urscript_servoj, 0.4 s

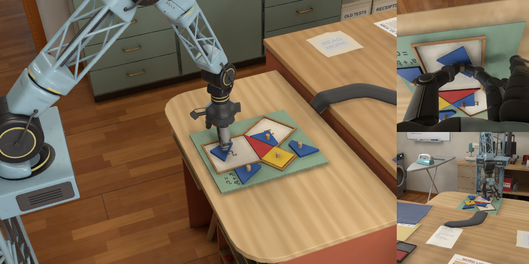R joints -4 46 12 109 -19 27 -51, 673 142 837, 1 0 -100, 17 99 0, 7, tips 0 -18 175, 30 108 170, 0 13 177, -30 108 170. Torso joints 547. Camera 204 -1175 1945, 22 77 -60, 94 -33 -7
servoj([-0.0612, 0.8015, 0.2120, 1.8952, -0.3376, 0.4710, -0.8929])
rq_move(243)
set_thumb([0.000, -0.018, 0.175])
set_index([0.030, 0.108, 0.170])
set_middle([0.000, 0.013, 0.177])
set_ring([-0.030, 0.108, 0.170])
set_torso([0.547])

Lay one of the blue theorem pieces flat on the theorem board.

servoj([-0.0428, 0.7587, 0.2341, 1.9042, -0.3326, 0.5083, -0.9159])
rq_move(255)
set_thumb([0.000, -0.001, 0.167])
set_index([0.030, 0.098, 0.175])
set_middle([0.000, -0.012, 0.164])
set_ring([-0.030, 0.098, 0.175])
